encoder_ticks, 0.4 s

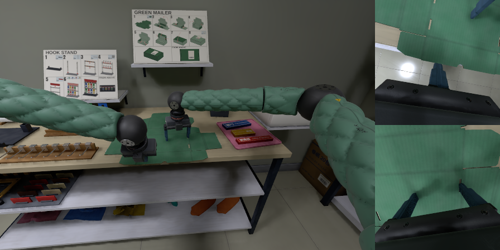R joints 98 28 -100 97 89 -78 59, 818 -9 16, 14 3 -99, 18 -98 0, 102. L joints 122 41 -123 135 71 -67 96, 626 124 46, 44 0 -90, 0 -100 0, 0. Torso joints 451. Base. Head -5 29. Camera 151 -6 457, 87 -7 -49, -8 -100 0
3167,2363,907,3148,3066,1156,2717,102,3432,2520,654,3579,2857,1283,3138,0,451,0,0,2048,1995,2374

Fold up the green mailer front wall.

3154,2360,901,3143,3055,1164,2717,102,3367,2464,639,3577,2732,1277,3244,0,450,0,0,2049,1995,2373
